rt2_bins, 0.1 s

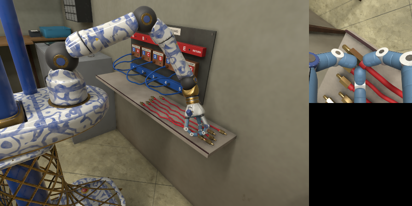R 498 -347 808, -12 -51 -85, 0 86 -52, 12, tips 0 -14 130, 13 5 132, -12 6 133. Base. Camera -92 -741 1314, 56 69 -46, 79 -61 4

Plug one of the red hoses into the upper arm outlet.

0 129 128 129 128 128 128 255 128 128 128 127 128 127 129 128 127 128 128 128
